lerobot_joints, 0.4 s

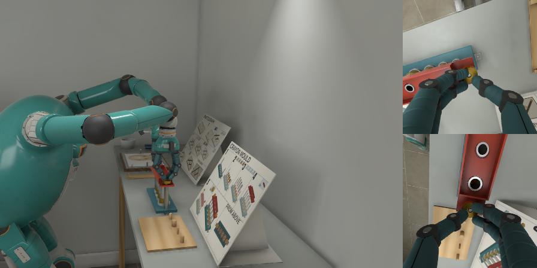R joints 98 83 -63 105 -81 94 -151, 491 -304 959, 1 0 -100, 96 29 1, 5, tips 0 -11 145, 12 10 147, -12 11 147. L joints 134 28 -96 79 -63 76 147, 484 -79 958, 0 -1 -100, 28 96 -1, 4, tips 0 11 145, 12 -10 147, -12 -10 147. Torso joints 415. Camera 304 -1698 1392, 21 96 -19, 98 -21 4
{"right_j1.pos": 98.2, "right_j2.pos": 83.0, "right_j3.pos": -63.2, "right_j4.pos": 104.7, "right_j5.pos": -80.7, "right_j6.pos": 93.9, "right_j7.pos": -151.2, "right_grip.pos": 4, "right_thumb_x.pos": 0.0, "right_thumb_y.pos": -11.2, "right_thumb_z.pos": 145.3, "right_index_x.pos": 11.5, "right_index_y.pos": 10.4, "right_index_z.pos": 146.9, "right_middle_x.pos": -11.5, "right_middle_y.pos": 10.5, "right_middle_z.pos": 146.5, "left_j1.pos": 134.4, "left_j2.pos": 28.1, "left_j3.pos": -96.4, "left_j4.pos": 79.0, "left_j5.pos": -62.9, "left_j6.pos": 76.5, "left_j7.pos": 146.7, "left_grip.pos": 3, "left_thumb_x.pos": 0.0, "left_thumb_y.pos": 11.1, "left_thumb_z.pos": 145.2, "left_index_x.pos": 11.5, "left_index_y.pos": -9.9, "left_index_z.pos": 146.6, "left_middle_x.pos": -11.5, "left_middle_y.pos": -10.0, "left_middle_z.pos": 146.8, "t1.pos": 414.7}

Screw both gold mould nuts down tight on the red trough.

{"right_j1.pos": 96.8, "right_j2.pos": 82.7, "right_j3.pos": -64.2, "right_j4.pos": 104.7, "right_j5.pos": -81.9, "right_j6.pos": 91.8, "right_j7.pos": -133.7, "right_grip.pos": 4, "right_thumb_x.pos": 0.0, "right_thumb_y.pos": -11.6, "right_thumb_z.pos": 146.0, "right_index_x.pos": 11.5, "right_index_y.pos": 10.7, "right_index_z.pos": 147.0, "right_middle_x.pos": -11.5, "right_middle_y.pos": 10.5, "right_middle_z.pos": 146.3, "left_j1.pos": 131.5, "left_j2.pos": 27.2, "left_j3.pos": -94.7, "left_j4.pos": 78.0, "left_j5.pos": -65.6, "left_j6.pos": 77.4, "left_j7.pos": 129.1, "left_grip.pos": 3, "left_thumb_x.pos": 0.0, "left_thumb_y.pos": 11.4, "left_thumb_z.pos": 145.3, "left_index_x.pos": 11.5, "left_index_y.pos": -10.2, "left_index_z.pos": 146.7, "left_middle_x.pos": -11.5, "left_middle_y.pos": -10.7, "left_middle_z.pos": 147.2, "t1.pos": 414.2}
